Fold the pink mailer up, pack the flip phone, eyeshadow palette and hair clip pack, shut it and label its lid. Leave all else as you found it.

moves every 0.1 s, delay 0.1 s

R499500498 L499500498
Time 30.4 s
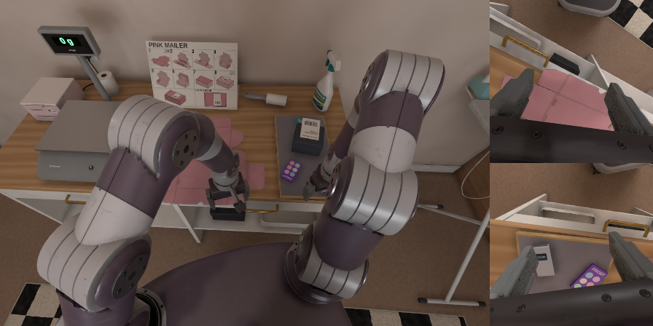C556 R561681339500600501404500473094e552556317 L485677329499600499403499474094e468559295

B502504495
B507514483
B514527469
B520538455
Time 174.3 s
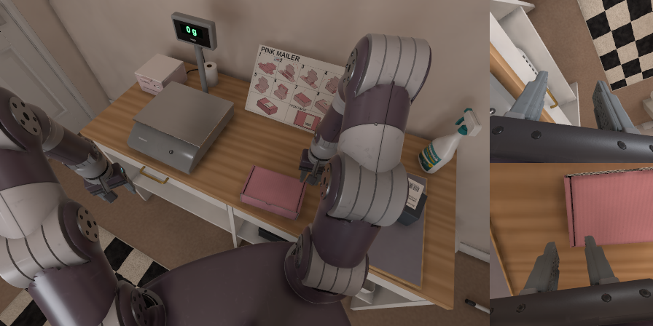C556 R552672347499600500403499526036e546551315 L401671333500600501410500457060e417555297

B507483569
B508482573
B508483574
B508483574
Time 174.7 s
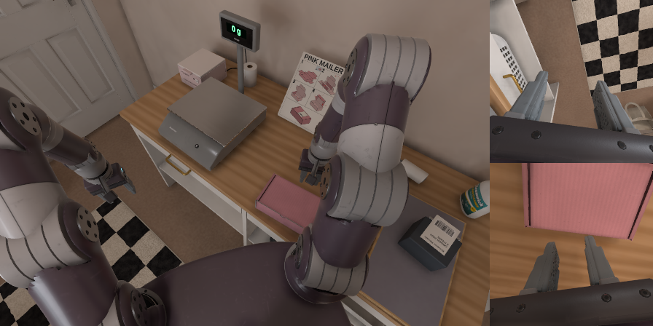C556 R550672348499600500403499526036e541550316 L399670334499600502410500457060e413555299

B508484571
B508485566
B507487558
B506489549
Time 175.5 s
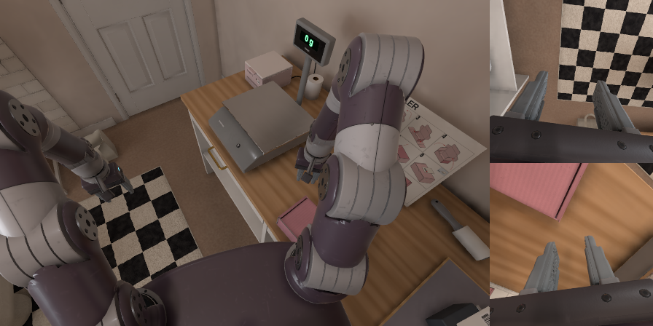C556 R547672350499600500403499526036e537550320 L396671335500600502410500457060e409556300

hold
hold
hold
R500501500501507501500 L499501498
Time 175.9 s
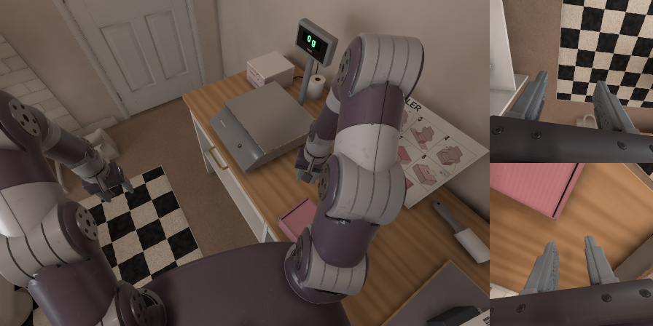C556 R547672350499600500403499526036e538550320 L397671335500600501410500457060e410557299

R500501502501513503500
R500500504501516504500
R500500505501518504500
R500500506501518504500
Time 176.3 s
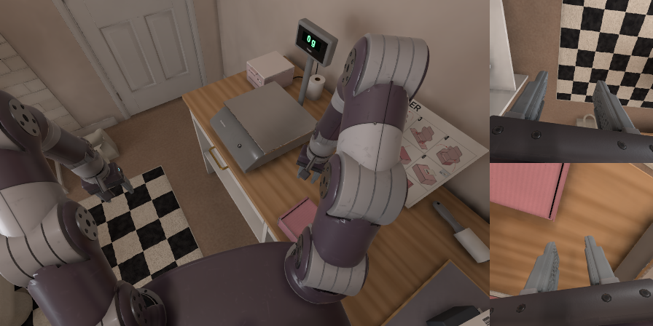C556 R548672351494600503411494544036e540551320 L396671335500600501410500457060e409556299

R501500507501518505500
R501500507501518505500
R501500507502518505500
R502500508502518505500
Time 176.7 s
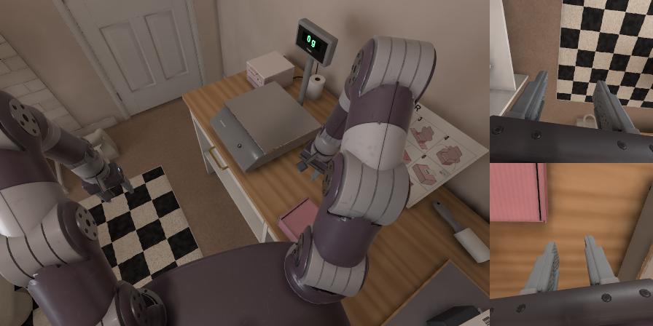C556 R549672355488599506427487567036e542552320 L396671335500600501410500457060e409556299

R502500509502518505500
R502500509502517505500
R503500509502517505500
R506500509502518505500
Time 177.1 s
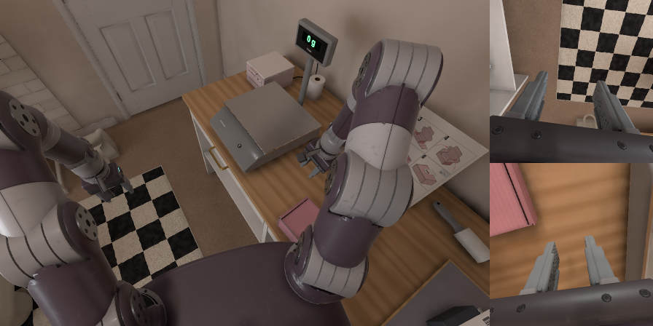C556 R551672359482598513449479584036e545553320 L396671335500600501410500457060e409557299

R509500510503518504500
R512501509503518503500
R514502509503518502500
R517503508503518501500
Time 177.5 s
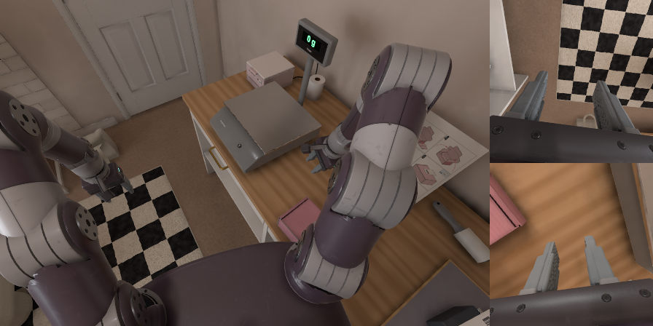C556 R556672364481596522476474593036e549554320 L396671335500600501410500457060e409557299

R520503506503518500500
R524503504503519499500
R527503503503519498500
R528504500502518498500
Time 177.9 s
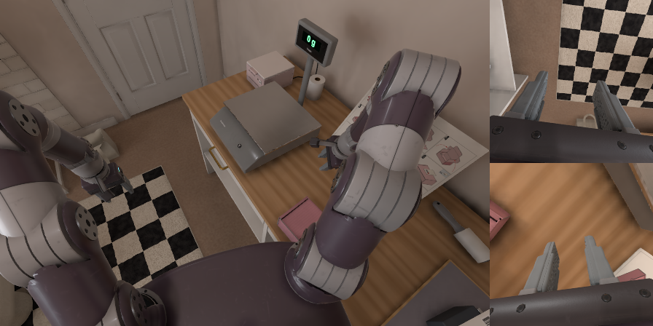C556 R567673367489595530504470595036e553556319 L396671335500600501410500457060e409557299

R531504498502518497500
R534504494501518495500
R536504492501517493500
R537504488500517492500
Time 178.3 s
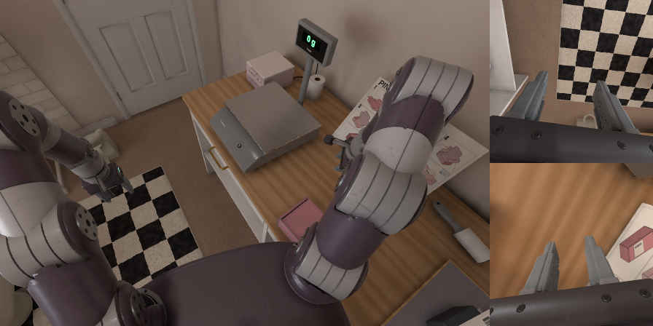C556 R582674366502594533528467590036e558558317 L396671335500600501410500457060e409557299

R538503485500517492500
R539502481500517491500
R539501478499516490500
R539500475498516489500
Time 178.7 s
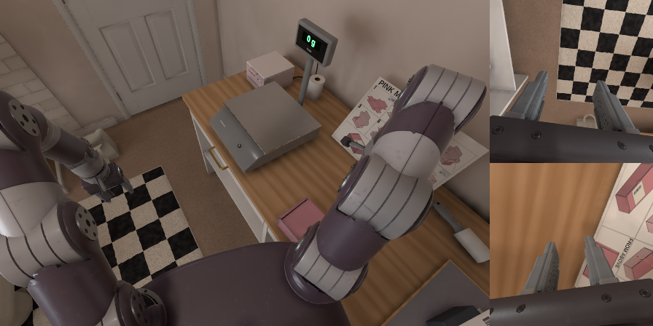C556 R601675360522593530547463581036e561560315 L396671335500600501410500457060e409557299

R540498474498516489500
R539497472498515489500
R538497470498515488500
R537496468498515488500
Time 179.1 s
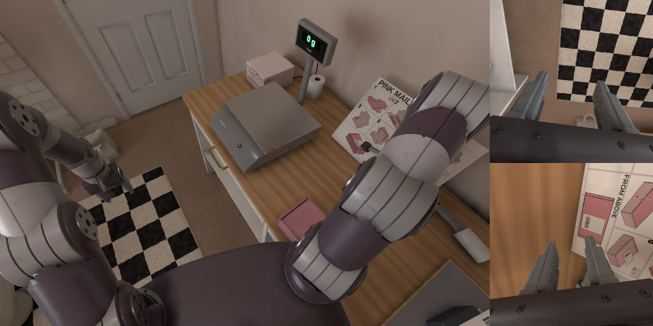C556 R619673349542589519559458569036e566561312 L396671335500600501410500457060e409557299

R536495467498516488500
R533494468498516488500
R531494468498516489500e520519498 Le514495502
R530494467498516489500
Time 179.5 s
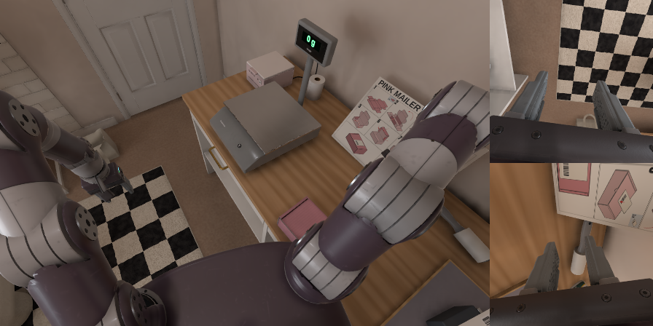C556 R636671336559581505566449555036e570563309 L396671335500600501410500457060e409557300

R527494467498515489500
R525495466498516489500
R524495467499516489500
R522495467499516489500
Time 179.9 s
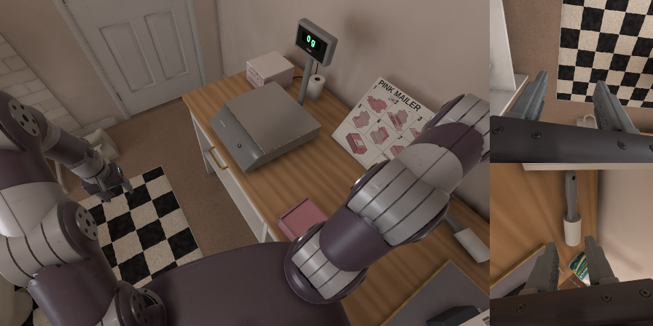C556 R649669322569571487569439539036e574566307 L396671335500600501410500457060e409557300

R520495467499516489500
R517496467499516489500
R515496468499516489500
R513497469500515490500
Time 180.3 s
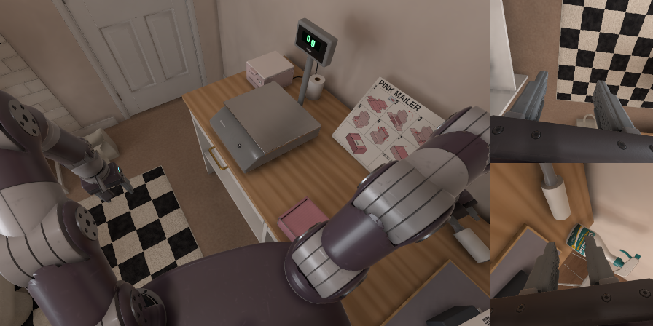C556 R658667308574559469567429523036e579571305 L396671335500600501410500457060e409557300

R511498470500515490500
R509498470500516489500
R507499471500516489500
R505501472500516490500
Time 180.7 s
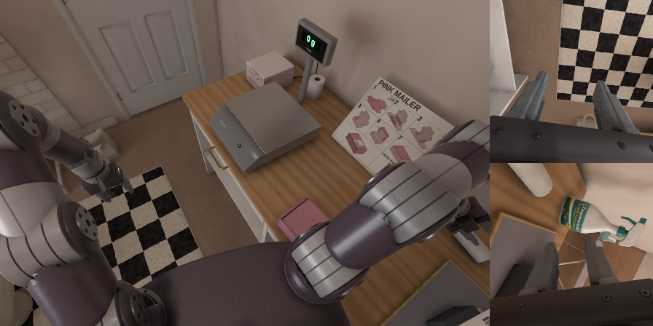C556 R663666295572548451559419507036e584577304 L396671335500600501410500457060e409557300

R503502473500516490500
R501502474500515489500
R500502474501515489500
R498503474501516489500
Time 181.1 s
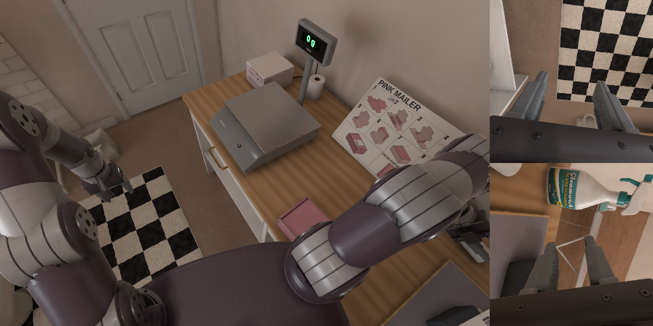C556 R665667283565538434546411494036e588585303 L396671335500600501410500457060e409557300

R495504475500516489500
R493504476499515489500
R492504476499515490500
R490504476499515490500
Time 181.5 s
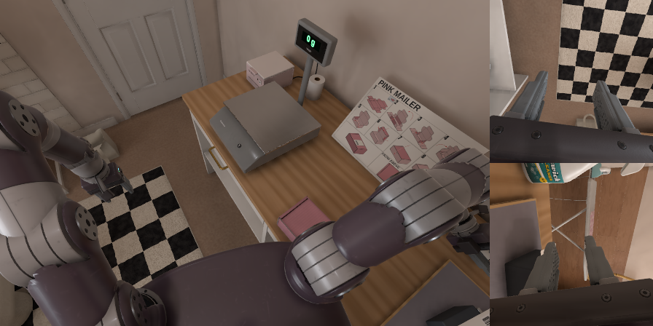C556 R664669273553528420528405485036e592593302 L396671335500600501410500457060e409557300

R489504477498515489500
R488503479498514490500
R487503482498512491500
R491502489498507495500
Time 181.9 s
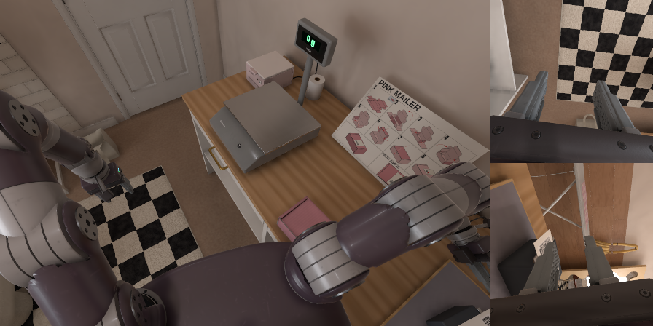C556 R659671264537520409509402483036e595602300 L396671335500600501410500457060e409557300

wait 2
R498499499
hold
L498501500
R497499499 L497501500
